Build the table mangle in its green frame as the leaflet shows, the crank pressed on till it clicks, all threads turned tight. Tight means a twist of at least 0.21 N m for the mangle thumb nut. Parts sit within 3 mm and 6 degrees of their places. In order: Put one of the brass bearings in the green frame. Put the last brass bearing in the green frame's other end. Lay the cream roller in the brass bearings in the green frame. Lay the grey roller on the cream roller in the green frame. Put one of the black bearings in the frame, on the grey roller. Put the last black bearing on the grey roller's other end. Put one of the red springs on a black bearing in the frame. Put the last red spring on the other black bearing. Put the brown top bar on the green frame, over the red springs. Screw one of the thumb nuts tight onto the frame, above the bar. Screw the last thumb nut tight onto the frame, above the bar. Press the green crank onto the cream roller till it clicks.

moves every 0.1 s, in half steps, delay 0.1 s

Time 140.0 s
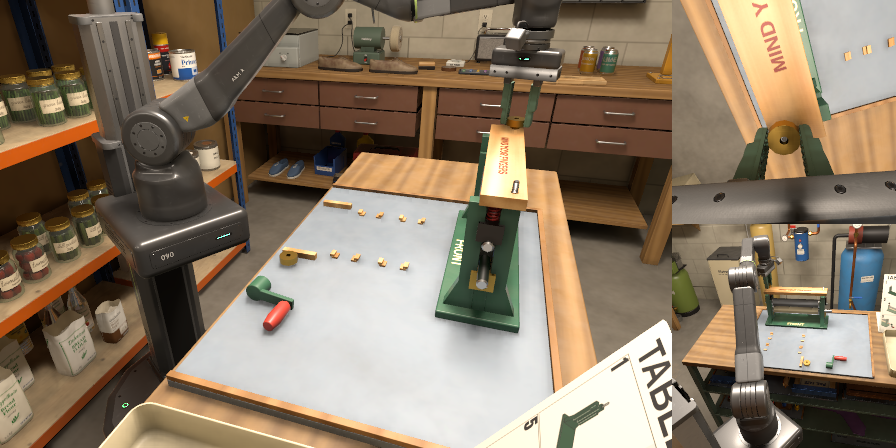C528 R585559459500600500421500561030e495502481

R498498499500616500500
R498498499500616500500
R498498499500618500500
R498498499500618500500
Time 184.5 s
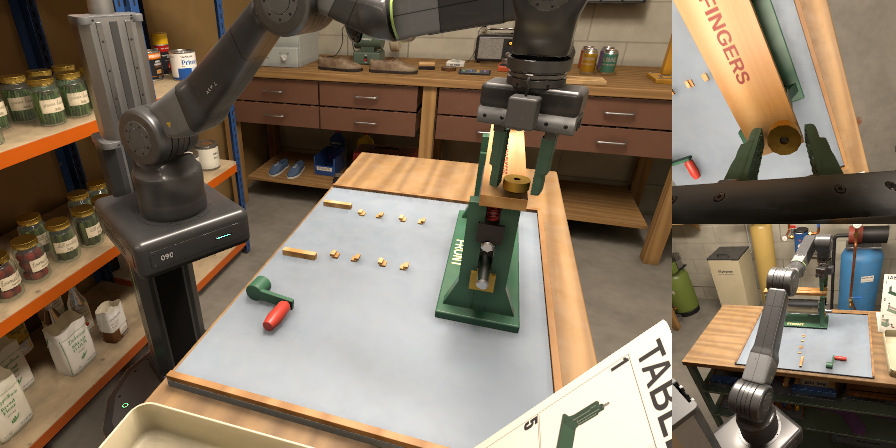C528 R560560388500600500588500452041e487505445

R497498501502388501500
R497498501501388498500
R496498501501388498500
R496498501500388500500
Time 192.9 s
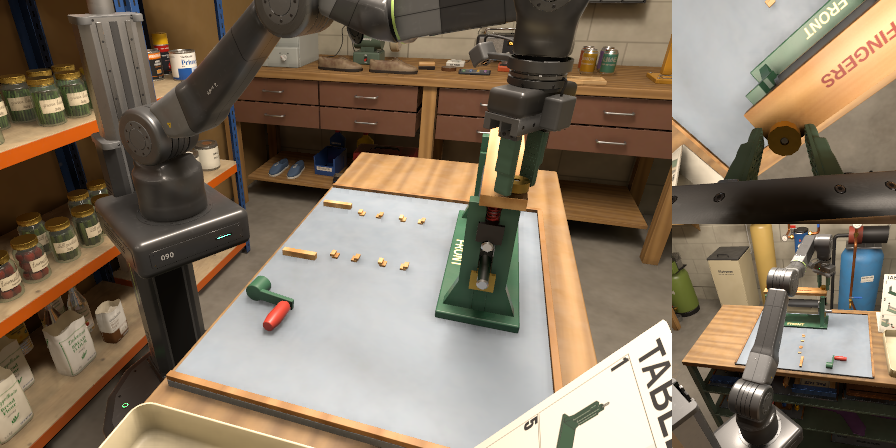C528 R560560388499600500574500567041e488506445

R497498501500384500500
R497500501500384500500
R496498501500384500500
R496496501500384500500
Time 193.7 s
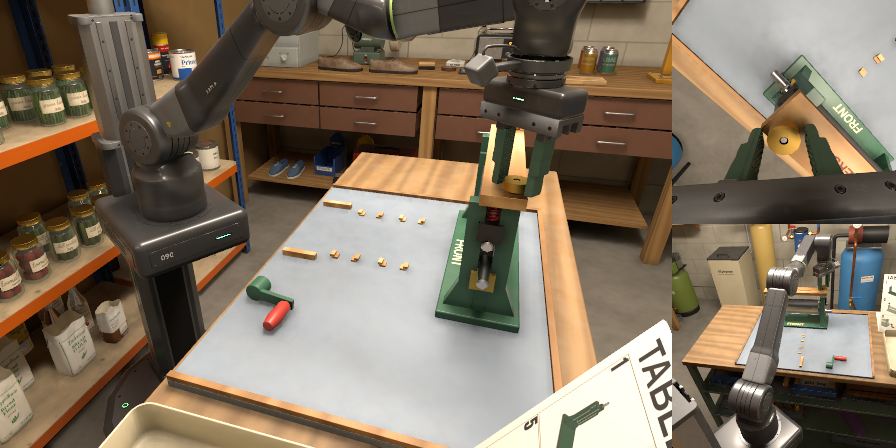C528 R560560388500600500447500585041e487505445

hold
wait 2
R497500501
hold
hold
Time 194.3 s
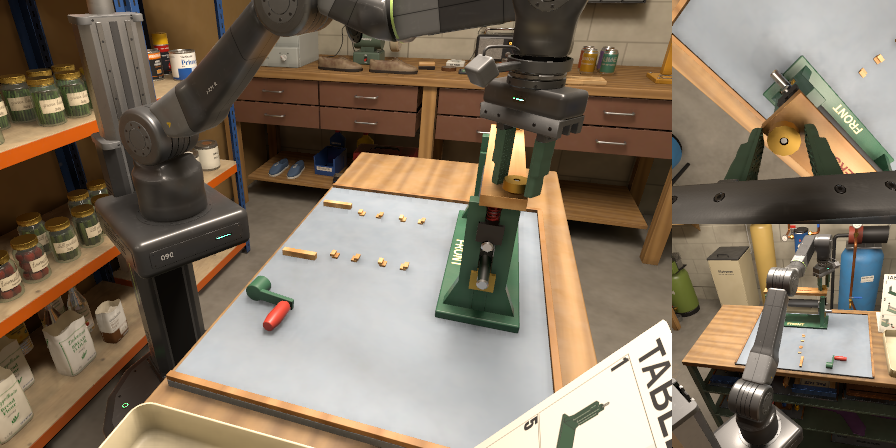C528 R560560388500600500447500585041e487505445

hold
R497498501500500500484
hold
hold
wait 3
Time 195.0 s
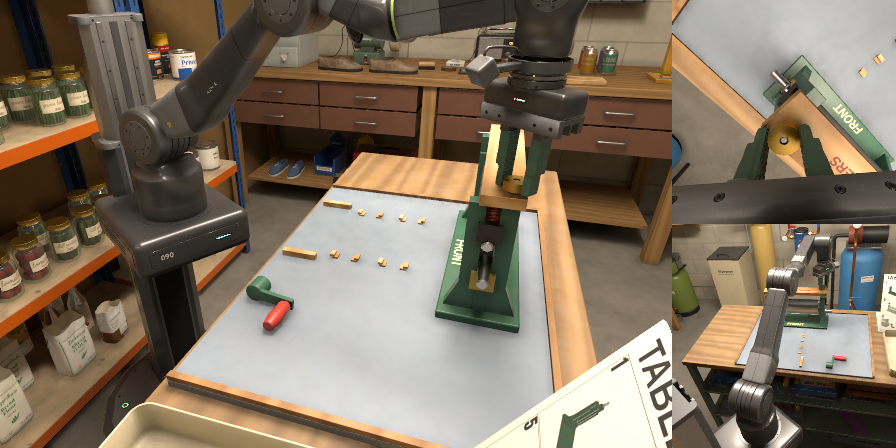C528 R561560388499600500447500585030e487505445

R496498501500526500500
R496498501500572500494
R496498501500606500500
R496498501500616500500
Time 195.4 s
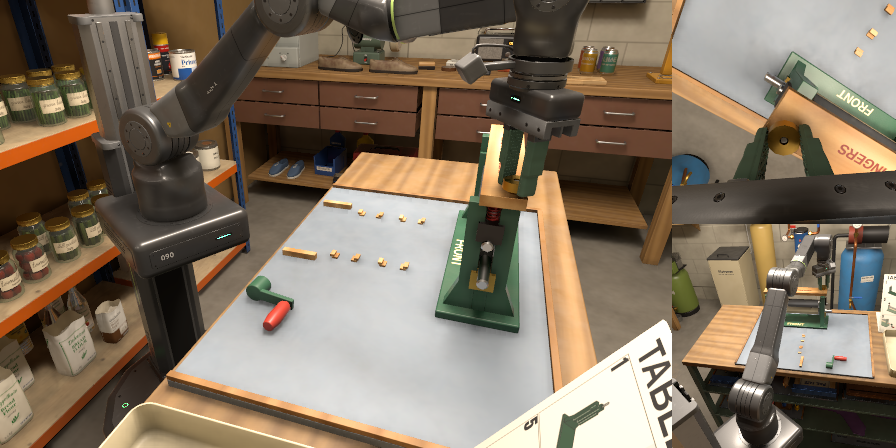C528 R561560388499600500480500598030e487505445

R496498501500616500500
R496498501500616500500
R496498501499616502500
R496498501499618502500
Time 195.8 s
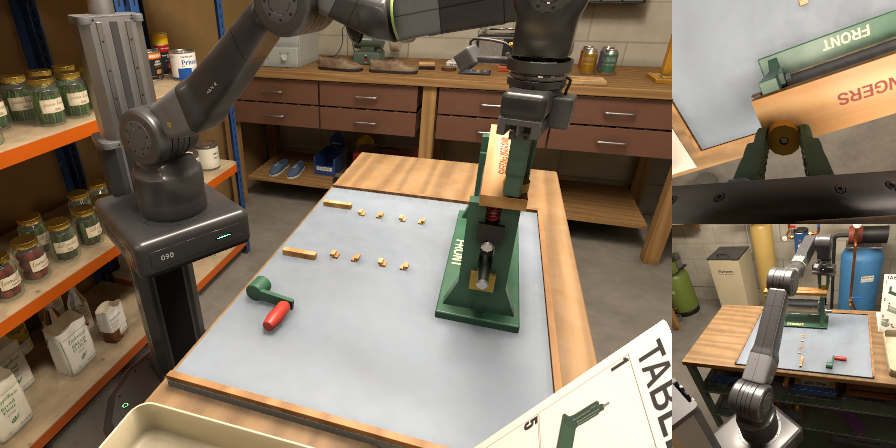C528 R561560388500600501563500578030e487505445

R496498501499618502500
R496498501499616502500
R496498501499616502500
R496498501499616502500
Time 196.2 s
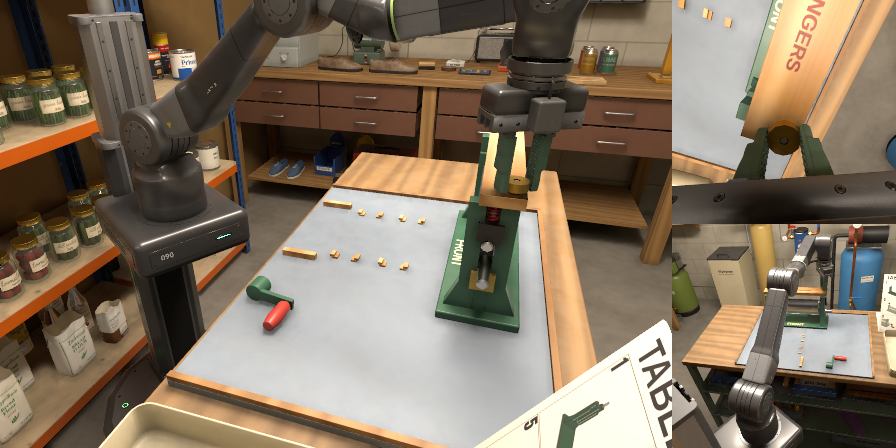C528 R561560388500600501600500501030e487505445

R496498501499618502500
R496498501499618502500
R496498501499616502500
R497498501499616502500
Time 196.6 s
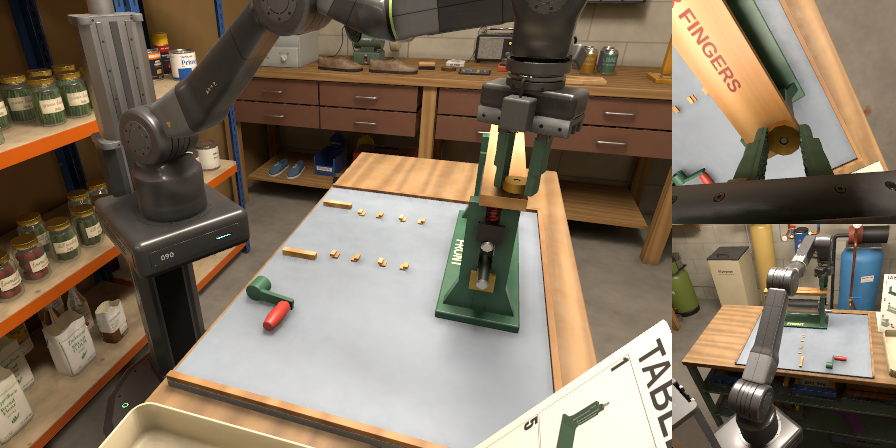C528 R561560388500600501564500423030e487505445

R497498501500592500500
R496498501500548500500
hold
hold
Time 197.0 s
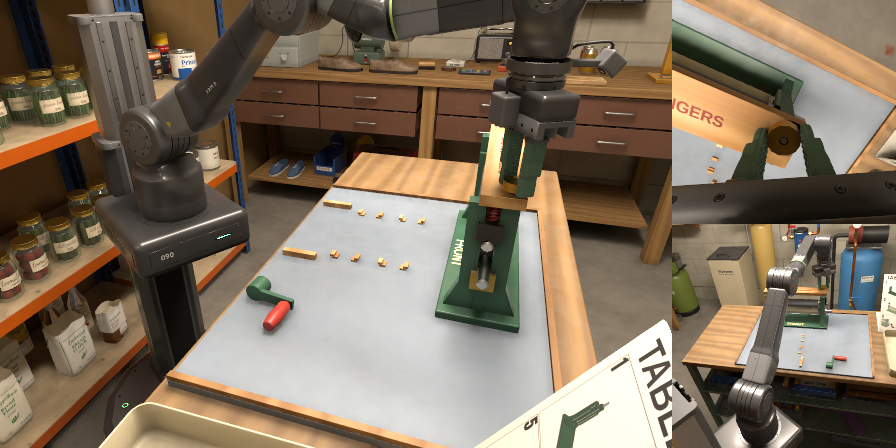C528 R561560388500600500518500402033e487505445

R496498501500502500511
hold
hold
R497498501
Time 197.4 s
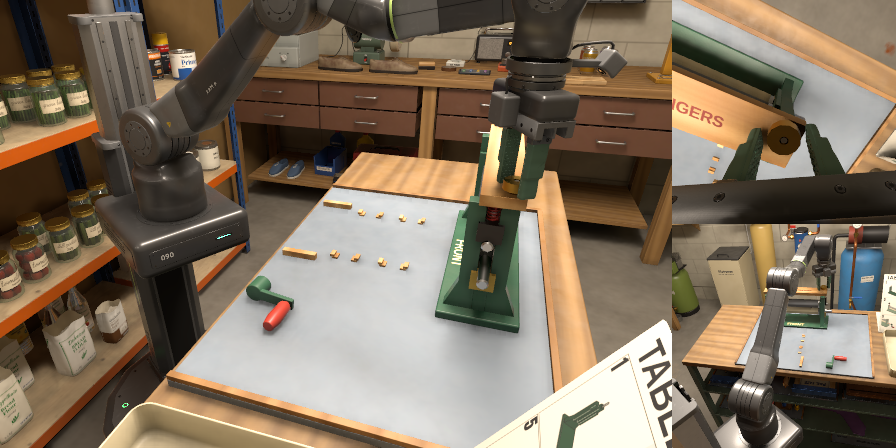C528 R560560388500600500518500402043e487505445

R497494501
R490480503501502498500
R477466505499504496500
R451478508496506492500
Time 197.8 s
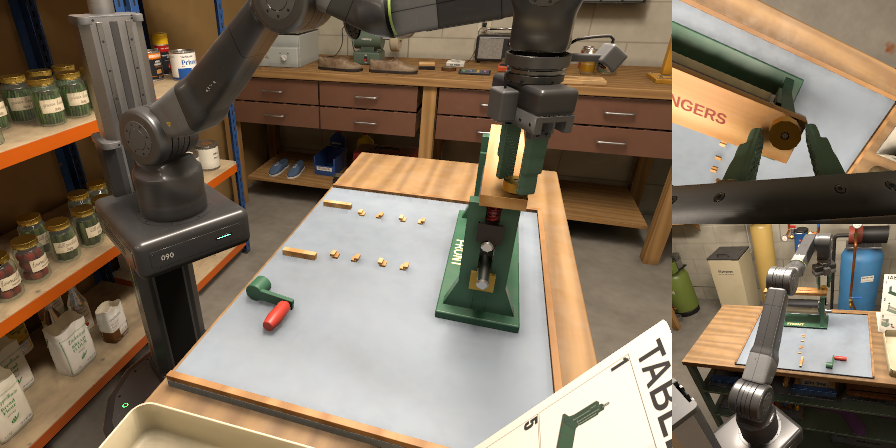C528 R559558388501600500516500401043e486504445

R428500512495510490500
R409514517495514485500
R395526520495516483500
R386532521493518483500
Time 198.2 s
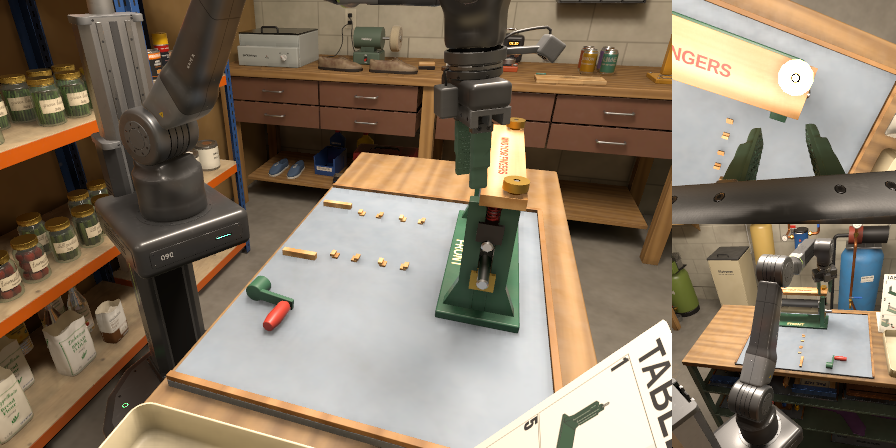C528 R540559392512599496506495400043e465481454

R384534522493518483500
R383534524496516482500
R384536522498516482500
R384536520498518482500
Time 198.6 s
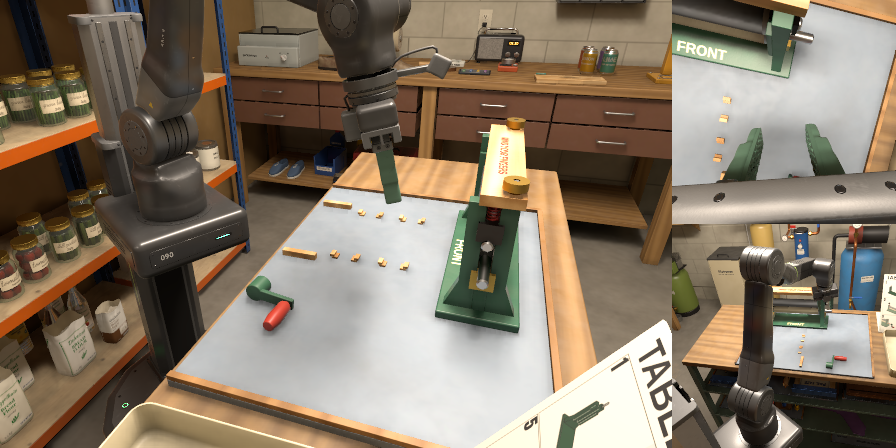C528 R519566396523597490494492401043e448471460

R386534523498518482500
R386532523498516482500
R386534523498516480500
R386538523498516480500
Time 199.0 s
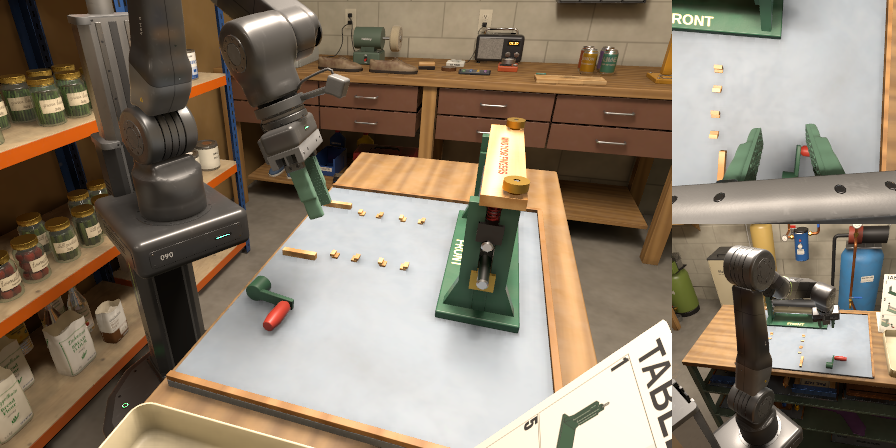C528 R494574400535592485480492402043e431464468

R388540522498516480500
R400544520498514480500
R416550515498512480500
R437554511498508482500
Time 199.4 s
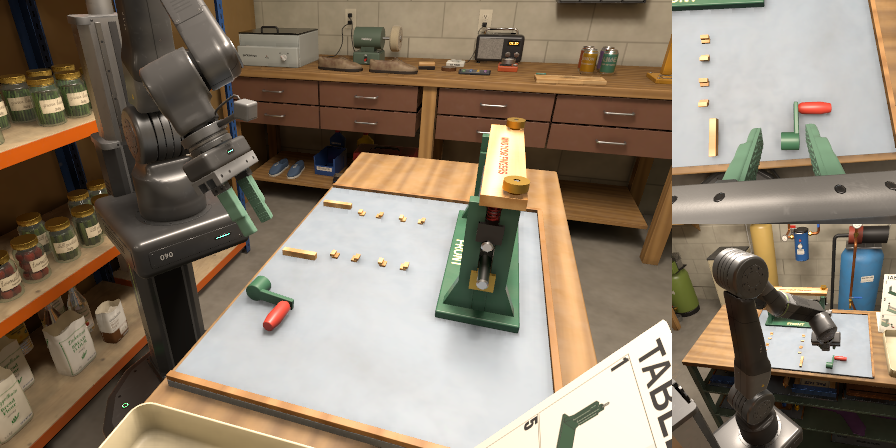C528 R471583405548585479467495406043e420461473

R456556510497506484500
R475552506496504486500
R489546502497500490500
R498532499498500495500
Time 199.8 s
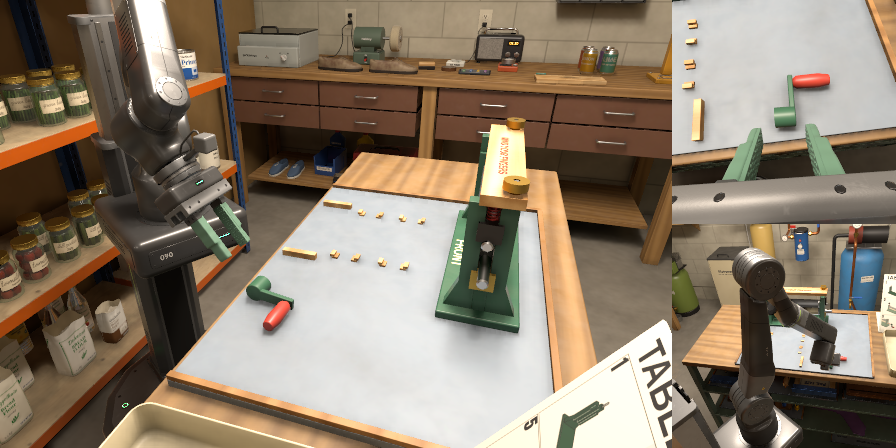C528 R462595406556579475463497407043e420463463

R500514500499500497500
hold
hold
hold
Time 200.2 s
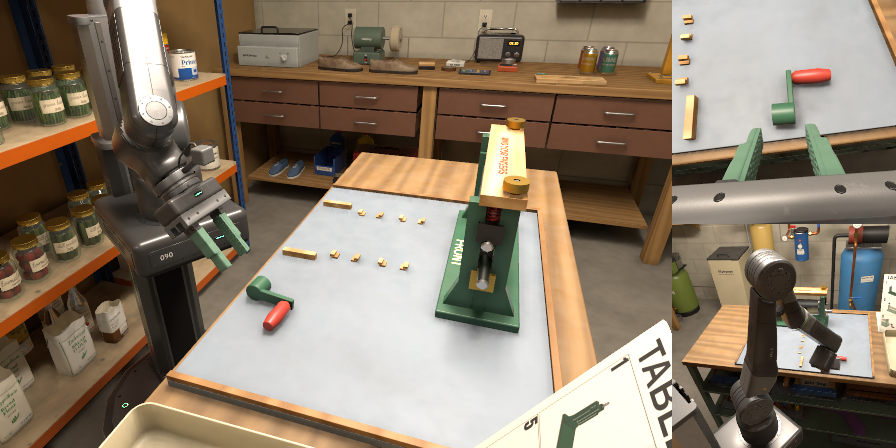C528 R462598406558578474463497407043e421465456

hold
R501500503
R504500501
R504500501
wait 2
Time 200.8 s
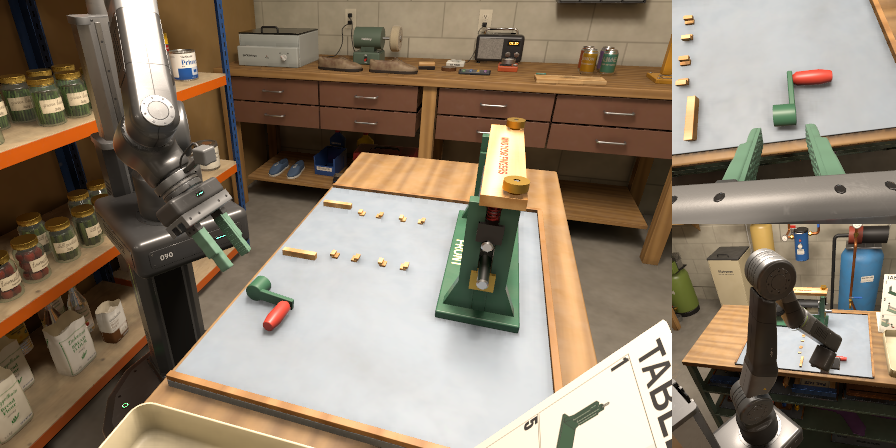C528 R462598406558578474463497407043e421465456

R507510498
R515522493
R521530488
R523532489
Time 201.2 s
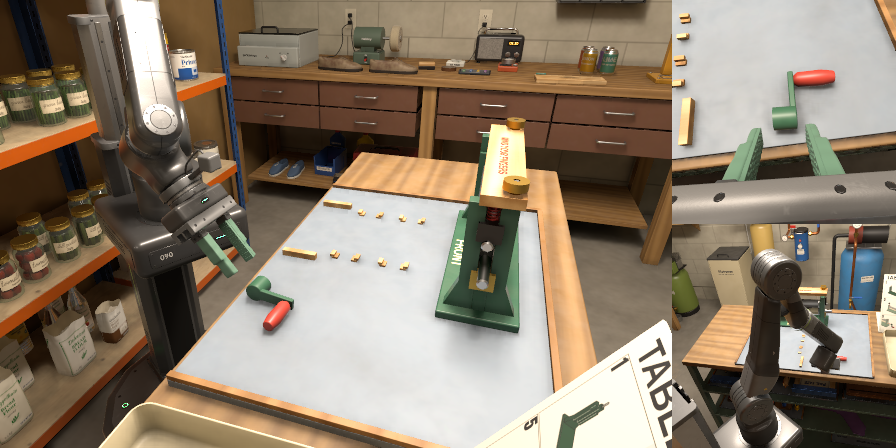C528 R465601405558578474463497407043e422466452

R520528492
R515520495
R507510498
R502502501
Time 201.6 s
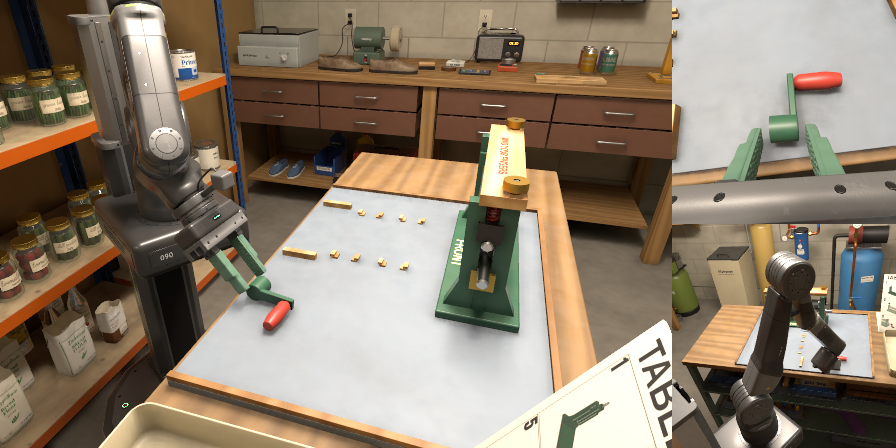C528 R469607403558578474463497407043e427470443

hold
hold
R500498500500500500476
hold
hold
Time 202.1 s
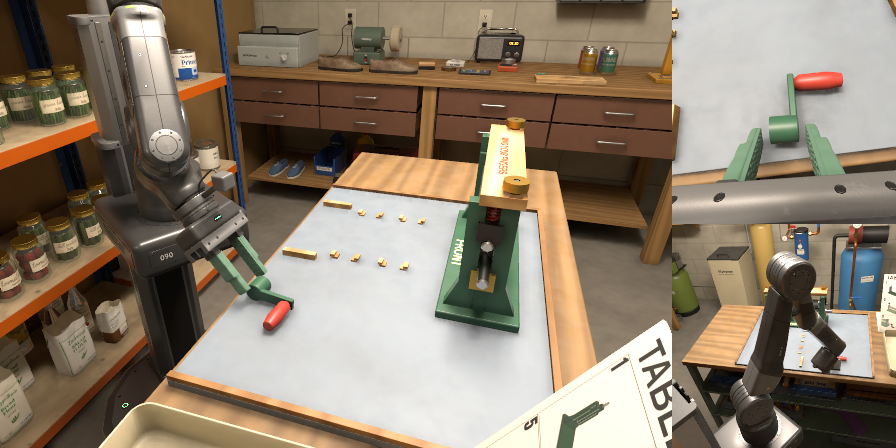C528 R469607403558578474463497407043e427470443

hold
hold
hold
hold
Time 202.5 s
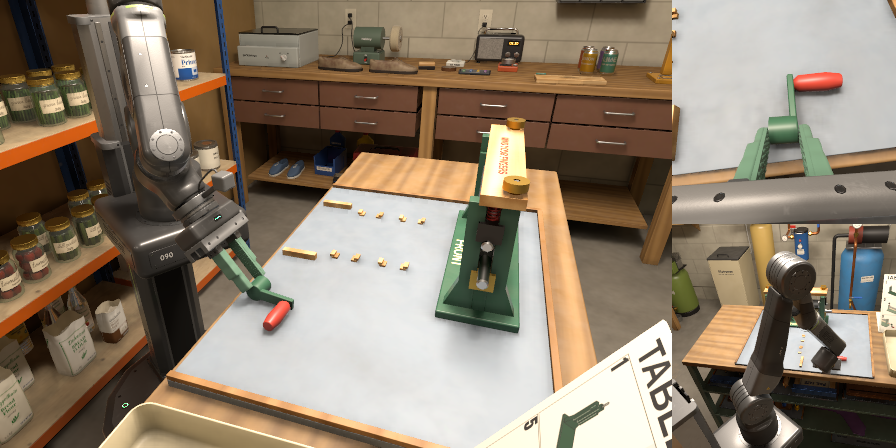C528 R469607403558578474463497407030e427470443

hold
R504490499
R514474496
R541466487499500497500
R573468473499498497500
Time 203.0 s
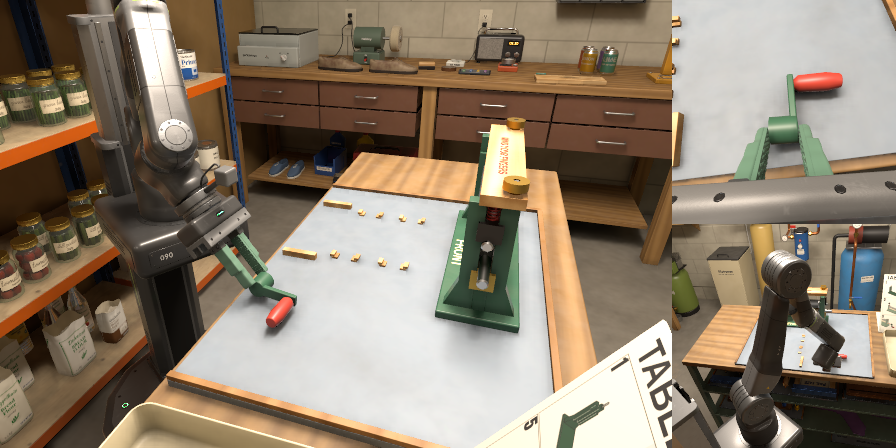C528 R471604402558578474463497407030e427469446

R598474463499498496500
R610478459498498495500
R610478459498498493500
R611478457498498493500
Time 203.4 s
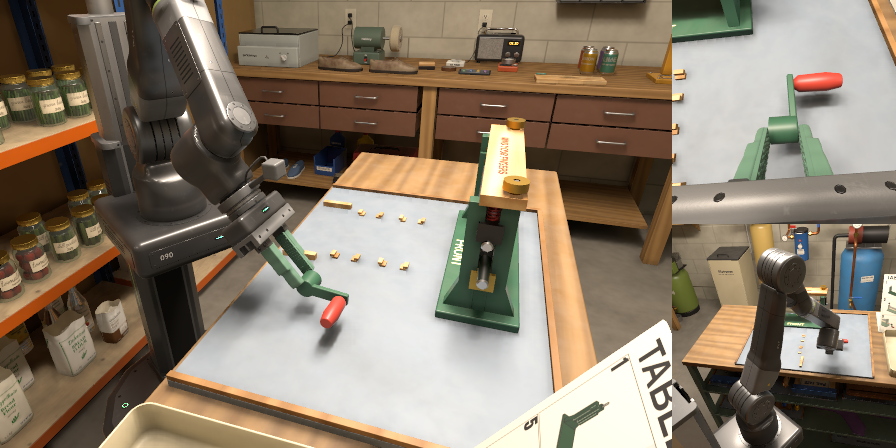C528 R496598393561576475464498407030e438471448

R611478457
R610478459499498496500
R610476459498498493500
R611478457498498493500
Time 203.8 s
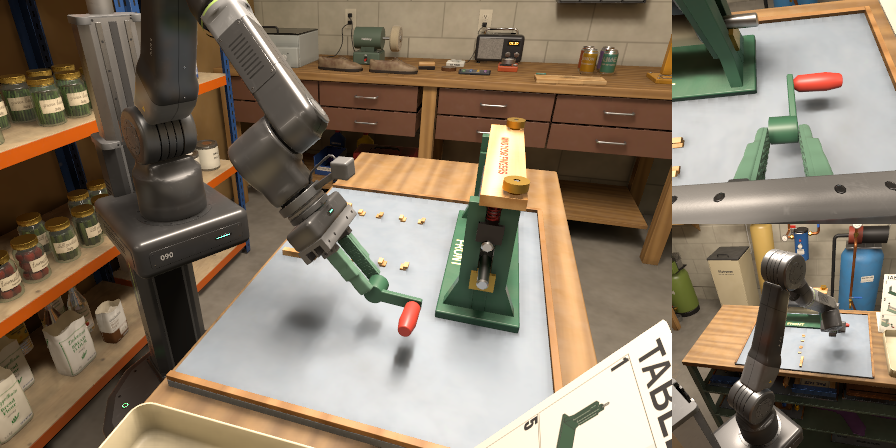C528 R521594383563574476466499406030e450477445

R608478458500498494500
R603478460499498496500
R584482466498498495500
R559486477
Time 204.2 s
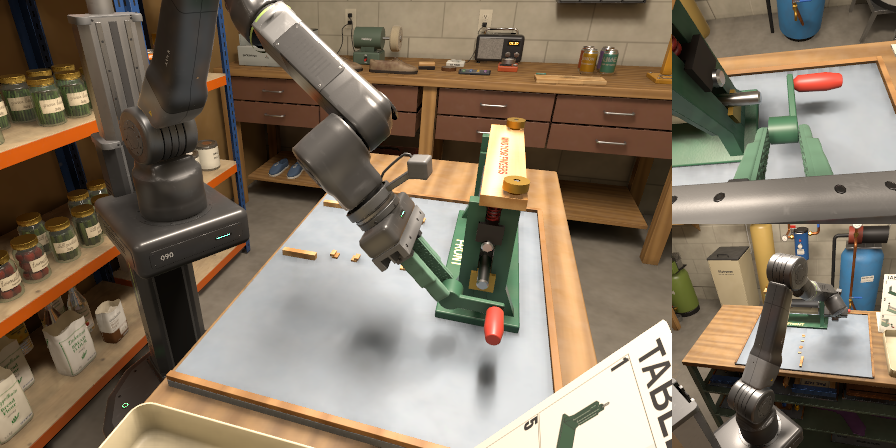C528 R541590375566572477467500405030e459482443

R533490484
hold
hold
hold
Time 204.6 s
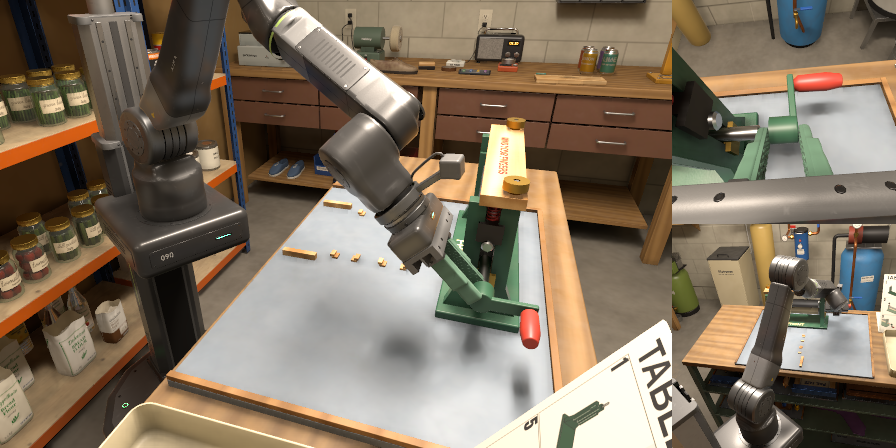C528 R548589373566571477468500405030e463486441

hold
hold
hold
R496496501
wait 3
